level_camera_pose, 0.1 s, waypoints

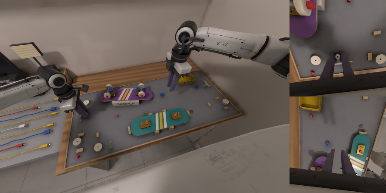R 138 402 381, 0 100 0, 28 0 -96, 23. L -335 520 290, 0 100 1, 27 0 -96, 22. Base. Camera 1349, 0 79 62, 100 0 0
R534601345500600500528500404023 L416630323500600501527500404022 B500500500

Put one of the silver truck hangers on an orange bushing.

L416630323500600500528500404008
